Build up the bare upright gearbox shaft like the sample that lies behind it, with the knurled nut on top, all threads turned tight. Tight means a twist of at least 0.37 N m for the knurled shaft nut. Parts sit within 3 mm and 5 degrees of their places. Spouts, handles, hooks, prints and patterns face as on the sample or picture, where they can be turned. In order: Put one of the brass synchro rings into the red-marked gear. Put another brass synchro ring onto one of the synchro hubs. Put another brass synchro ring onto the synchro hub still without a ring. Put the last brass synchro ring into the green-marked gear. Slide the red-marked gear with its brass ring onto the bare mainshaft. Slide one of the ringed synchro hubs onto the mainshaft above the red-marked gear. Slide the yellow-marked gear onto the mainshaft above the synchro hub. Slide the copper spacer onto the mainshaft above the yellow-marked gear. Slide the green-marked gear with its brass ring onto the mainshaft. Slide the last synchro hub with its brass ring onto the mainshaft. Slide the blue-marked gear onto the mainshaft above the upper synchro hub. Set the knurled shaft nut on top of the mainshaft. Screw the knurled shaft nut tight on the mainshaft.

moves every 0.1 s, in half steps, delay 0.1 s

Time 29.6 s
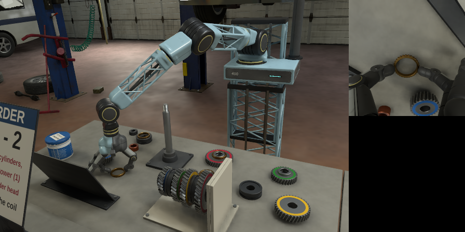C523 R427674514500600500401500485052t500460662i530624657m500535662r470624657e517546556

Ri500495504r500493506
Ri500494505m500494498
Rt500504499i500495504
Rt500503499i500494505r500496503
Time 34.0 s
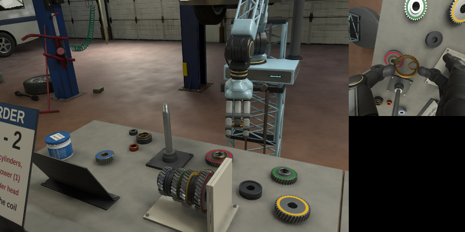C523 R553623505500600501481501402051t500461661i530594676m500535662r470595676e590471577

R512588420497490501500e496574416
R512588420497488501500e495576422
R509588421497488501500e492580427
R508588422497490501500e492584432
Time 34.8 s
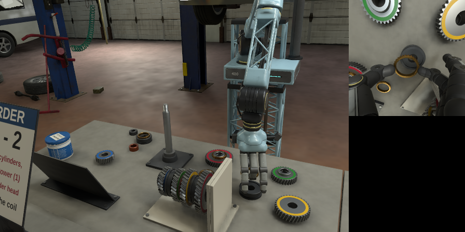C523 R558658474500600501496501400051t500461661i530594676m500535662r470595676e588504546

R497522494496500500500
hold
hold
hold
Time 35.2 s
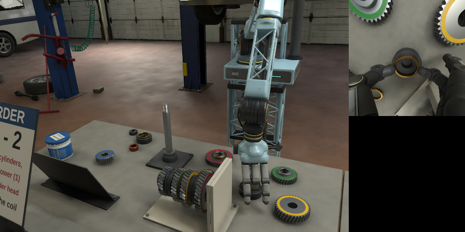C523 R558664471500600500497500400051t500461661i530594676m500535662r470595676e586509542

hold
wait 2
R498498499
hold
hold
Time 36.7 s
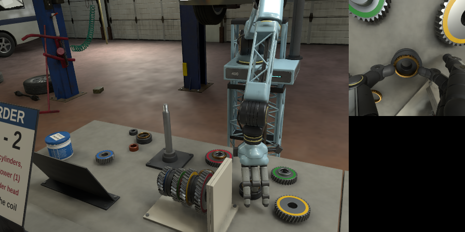C523 R558667471500600500497500400051t500461661i530594676m500535662r470595676e586510542

R500508500
R500500500
R502500501
hold
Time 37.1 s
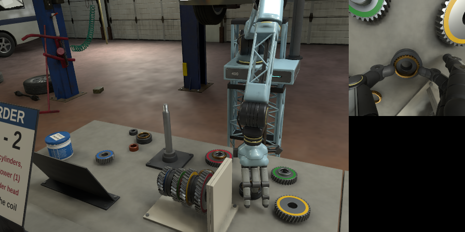C523 R558668471500600500497500400051t500461661i530594676m500535662r470595676e586511541

hold
R500502500
hold
hold
R500504500
R499506502
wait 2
R497504501t500506499m500490497
Rt500502500m500496499
Rt500500501m500500501
R500502500t500499501m500501501
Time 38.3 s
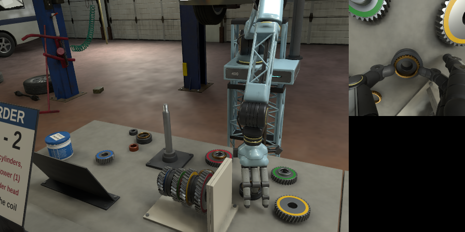C523 R558668471500600500497500400051t500461660i530594676m500536662r470595676e586511541

R500500500t500499502m500501502
R500496500t500498503m500502503
R498482504t500497504m500502504
R495468509500498500500t500500501m500500501
R482466533500490500500t500501499i500514493m500499499r500514493
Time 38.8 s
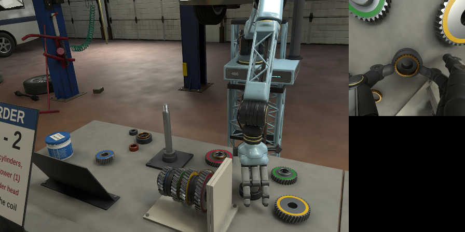C523 R558666471500600500497500400057t500459664i530594676m500538666r470595676e586510542

R467474562500482500500t500502498i500517491r500520489
R453488583502478501500i500517490r500519488
R442500589502476501500i500516489r500515489
R433508582502474501500i500513490r500511492
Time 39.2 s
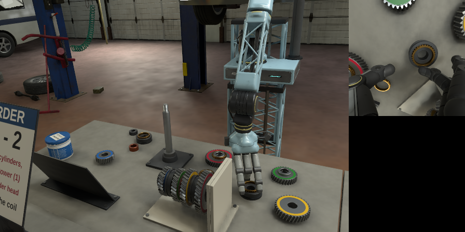C523 R551661484500600500510500400053t500461663i530612667m500537664r470615665e581502548

R420508573500472500500i500509493r500507494
R409508560501472498500i500505496r500503497
R402510547503474499500r500503497
R409522533502478501500r500503497e433520509
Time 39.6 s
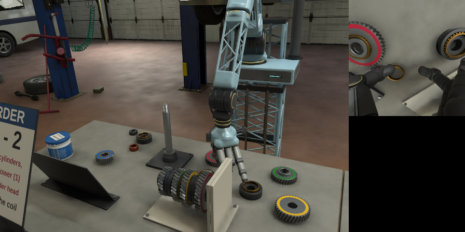C523 R534663498500600500529500404053t500460662i530624657m500537664r470620661e566498554

R425536525500482500500e443528501
R455540516500488500500r500503497e460530494
R478536506r500503497
R496520498r500503497
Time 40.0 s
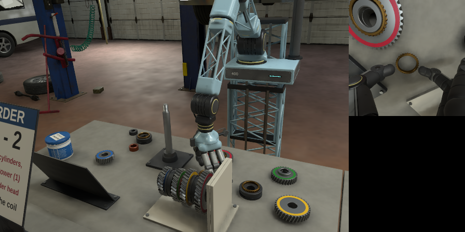C523 R521670502500600500540500408053t500460662i530624657m500537664r470619662e553502555

hold
Rr500503497
Rr500503497
hold
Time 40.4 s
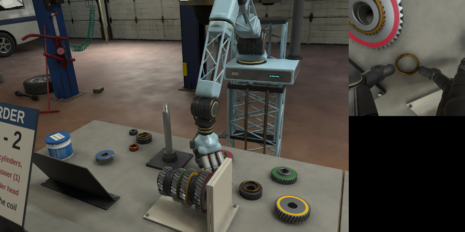C523 R521671502500600500540500408053t500460662i530624657m500537664r470617664e553504554

R500504500
R501506498
R501508498r500506495
R501508498
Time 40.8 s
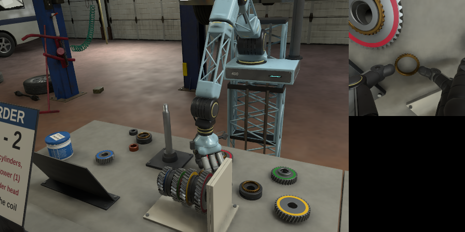C523 R521672502500600500540500408053t500460662i530624657m500537664r470616665e553505554

R500508500
R499508502r500505496
Rr500505496
Rr500505496
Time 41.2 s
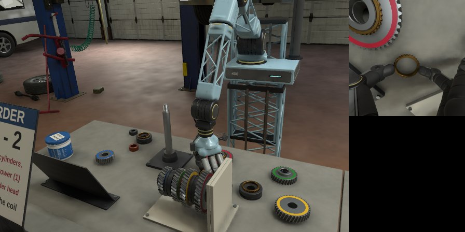C523 R521674502500600500540500408053t500460662i530624657m500537664r470620661e552506553

Rt500501500m500498500r500504496
Rt500504499i500498501m500494499r500500499
Ri500496504r500498502
Ri500495504r500498502
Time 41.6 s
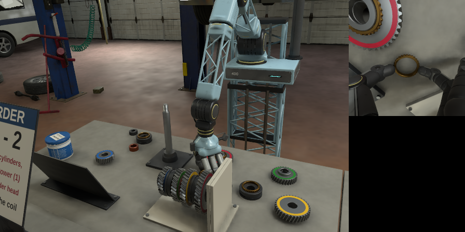C523 R521674502500600500540500408052t500461662i530623659m500536664r470620661e552506553

Ri500492506r500499501
R500500500r500499501
R500496500i500493505r500498501
R500486500
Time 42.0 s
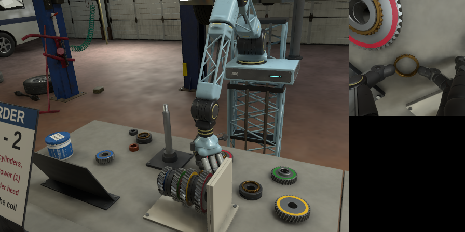C523 R521673502500600500540500408050t500462662i530615665m500535664r470618663e552506553

R503474499
R517452498500498500500t500504499i500496503m500494498r500494504
R539438496500496500500t500505498i500494504r500492505
R571446491500494500500i500494504m500493497r500492505
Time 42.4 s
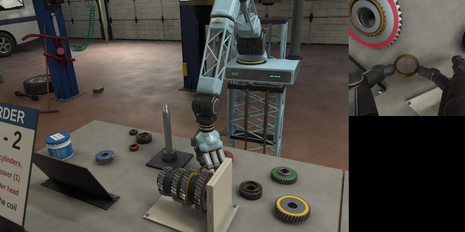C523 R523667502500600500540500409050t500462662i530610668m500535664r470613666e554502555

R598466487500494500500t500506498i500495503m500492497r500492505
R612486483500494500500i500495503m500490496r500492504
R613492484502492501500t500507497i500495503r500492505
R613496484503492499500i500495503r500492504
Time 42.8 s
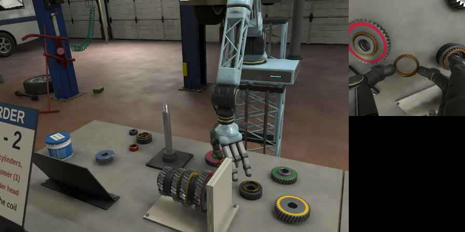C523 R542660499499600500544500410050t500462662i530604672m500535664r470603672e566494557

R615498485501492498500
R615500485501492498500i500497501r500495502
R615500485500492500500e575496491
R615500485500492500500e577498492
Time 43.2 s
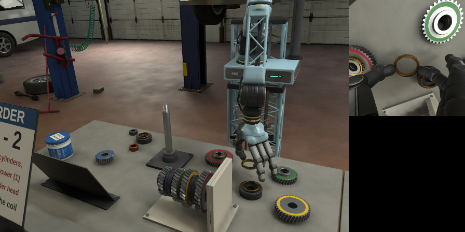C523 R566660496500600501550501413050t500462662i530598675m500535664r470596675e579493555

R613500484498492499500i500497501e572500493
R605502486498494499500e564502496
R595506488500494500500
R568514492
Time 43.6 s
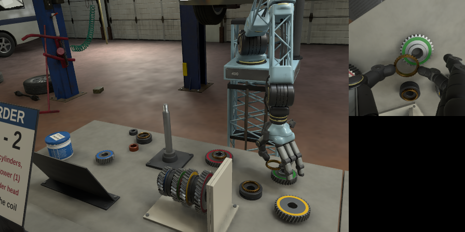C523 R588661493500600500553500416050t500462662i530596676m500535664r470595676e595493553

R537520495501496498500
R510516499
R500506500
hold
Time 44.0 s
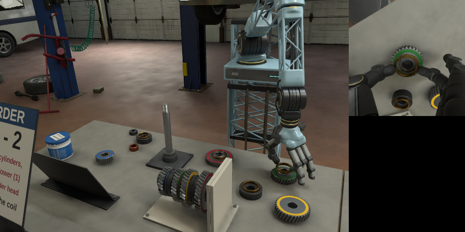C523 R595664492500600501556501417050t500462662i530595676m500535664r470595676e600495551

hold
R498500499
R497502496
R498504495
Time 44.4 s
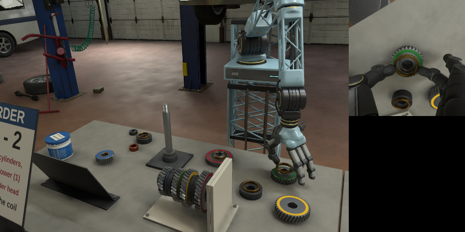C523 R595664492500600500556500417050t500462662i530595676m500535664r470595676e600495551

R498506495
R499510497
R500510500
R499512502
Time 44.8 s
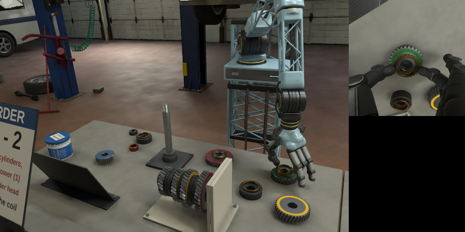C523 R595665491500600501556500417050t500462662i530595676m500535664r470595676e600497550

R499510502
R500510500
R500510500
R500510500
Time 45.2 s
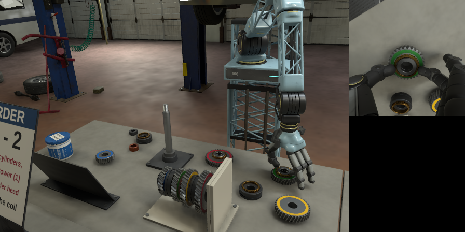C523 R595668491500600500555500417050t500462662i530595676m500535663r470595676e599498549

R499498502
hold
hold
hold
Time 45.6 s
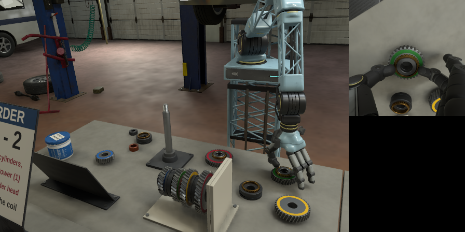C523 R595668491500600500555500417050t500462661i530595676m500536663r470595676e599498549

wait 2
Rt500505498m500493498
Rt500501500m500498500
R500498500t500500501m500500501
Rt500499502m500501502
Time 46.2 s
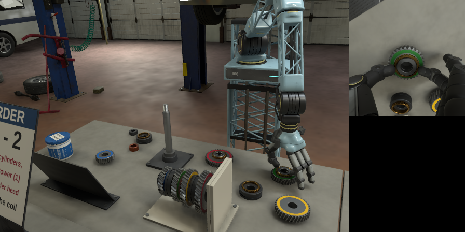C523 R595667491500600500555500417051t500462661i530595676m500536663r470595676e599498549

R500494500t500499502m500502502
R499490502t500498502i500508496m500502502r500508496
R498478504499500502500i500518490m500502502r500519490
R491466509498500504500i500520488r500520488
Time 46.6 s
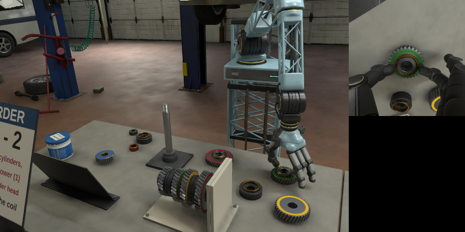C523 R595666492500600500555500417054t500460664i530600674m500538666r470600674e599498550

R468460526493496510500t500496506i500518488m500504506r500518488
R443464546490492515500t500492511i500512491m500507511r500512491
R423474563487490520500t500490510i500507494m500509510r500507494
R414482570483488523500t500489506i500504496m500510505r500503497
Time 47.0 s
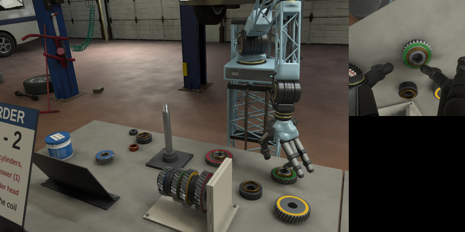C523 R587659498493600495558500419068t500453672i530621660m500545675r470622659e601490556

R411488572482488524500t500490502m500510501r500502498
R410490574481488526500t500489500m500511500r500505496
R410492574481488526500t500489500i500501499m500511501
R410494574479486525500t500489500m500511500r500503497
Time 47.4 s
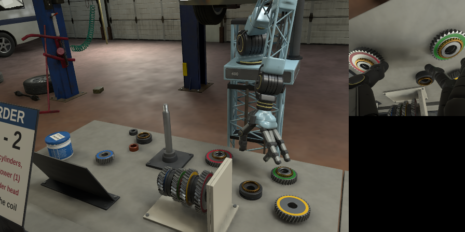C523 R568656512478596480565499424094t500440676i530624657m500558678r470623658e607484562

R408496573480488524500t500489500m500511500e538518489
R406498572480488524500t500488500m500511500e523530474
R408508564480488524500t500487500m500511500
R417518553482490520500t500490500m500508500
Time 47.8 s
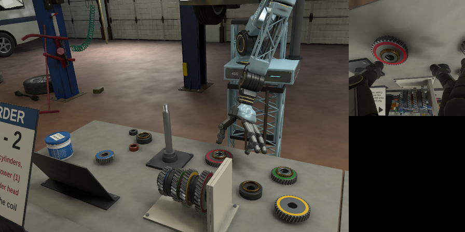C523 R549655526467587465572499430121t500427676i530624657m500572678r470625657e612486561

R440528531488494514500
R466530509t500498500
R485520499
hold
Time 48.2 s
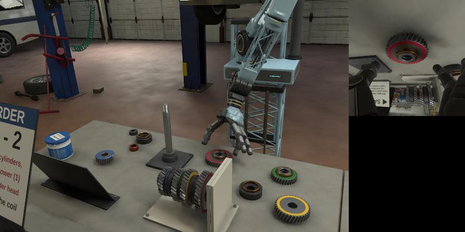C523 R538660531462582457575500433134t500420676i530624657m500578678r470625657e610497551

hold
hold
hold
hold
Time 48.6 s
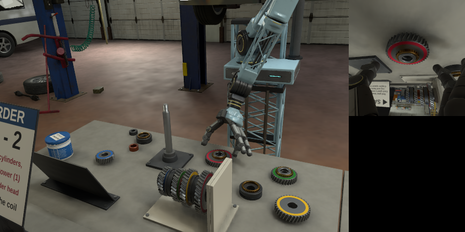C523 R538661531462582457574500433135t500419676i530624657m500578678r470625657e610498550

R499512497t500502500
R500524496t500505501i500499502m500495501r500498502
R499534497t500502500i500501500m500499500r500500501
R500536500t500501500i500500501m500499500
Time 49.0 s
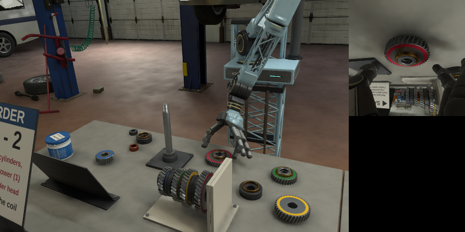C523 R538664530462582457574500433130t500422677i530625657m500576679r470624657e610501548

R500534500t500505501i500497503m500493501r500498502
R500528500t500509501i500493506m500486502r500494505
R500516500t500499499i500501499m500502499r500501499
Rr500503497
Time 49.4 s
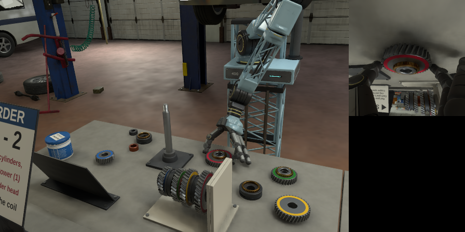C523 R538670530461582457574500433117t500427677i530621661m500567680r470620661e610508543

Rt500494499
Rt500498499
Rt500504500m500499500
R500502500t500508500m500495500
Rt500506500
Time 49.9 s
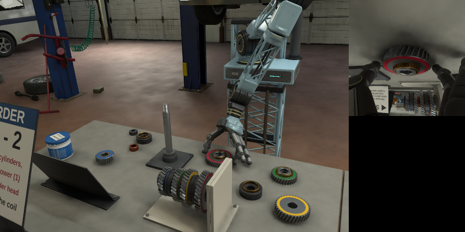C523 R538671530462582457574500433129t500423676i530625657m500575678r470625657e610509543

Rt500503500m500495500
Rt500496500m500495500
Rm500495500
Rm500495500
